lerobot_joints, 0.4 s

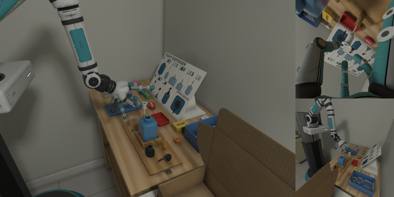R joints -10 43 129 0 -46 -72, 620 97 167, 79 14 -59, 2 97 25, 45, tips 0 -31 147, 111 -36 131, 18 25 147, -18 25 147, -111 -36 131. Torso joints 815. Camera 473 -716 633, 20 85 -49, 97 -24 -2
{"j1.pos": -9.6, "j2.pos": 43.4, "j3.pos": 128.7, "j4.pos": -0.3, "j5.pos": -45.8, "j6.pos": -71.9, "grip.pos": 29, "thumb_x.pos": 0.0, "thumb_y.pos": -30.7, "thumb_z.pos": 146.6, "index_x.pos": 111.2, "index_y.pos": -36.3, "index_z.pos": 130.7, "middle_x.pos": 18.3, "middle_y.pos": 24.6, "middle_z.pos": 146.8, "ring_x.pos": -18.3, "ring_y.pos": 24.6, "ring_z.pos": 146.9, "little_x.pos": -111.2, "little_y.pos": -36.3, "little_z.pos": 130.7, "t1.pos": 814.8}

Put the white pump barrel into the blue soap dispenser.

{"j1.pos": -9.6, "j2.pos": 47.7, "j3.pos": 123.2, "j4.pos": -0.2, "j5.pos": -44.6, "j6.pos": -71.9, "grip.pos": 29, "thumb_x.pos": 0.0, "thumb_y.pos": -30.7, "thumb_z.pos": 146.7, "index_x.pos": 113.4, "index_y.pos": -36.9, "index_z.pos": 128.4, "middle_x.pos": 18.6, "middle_y.pos": 24.8, "middle_z.pos": 147.0, "ring_x.pos": -18.5, "ring_y.pos": 24.8, "ring_z.pos": 147.0, "little_x.pos": -113.4, "little_y.pos": -36.9, "little_z.pos": 128.4, "t1.pos": 814.9}
